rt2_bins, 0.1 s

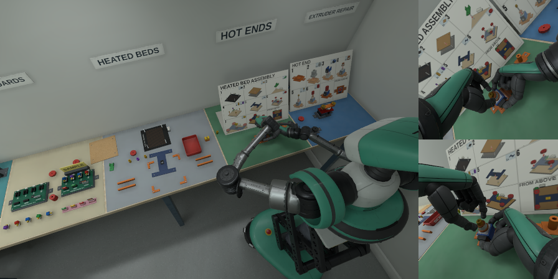R 495 99 33, 0 85 -52, 100 0 1, 21, tips 17 22 124, 17 71 125, 6 45 63, -10 43 56, -22 42 51. L 502 104 82, 0 0 -100, -95 32 0, 9, tips 16 -29 125, 15 -64 126, 7 -43 74, -10 -40 66, -22 -39 60. Base. Camera -86 590 1061, 54 -15 -83, -31 -95 -3

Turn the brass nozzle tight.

0 128 128 128 128 128 128 240 128 128 128 128 128 128 128 128 128 128 128 128 128 128 128 128 128 128 128 128 128 251 128 126 128 128 130 128 128 128 128 128 128 128 128 128 128 128 128 128
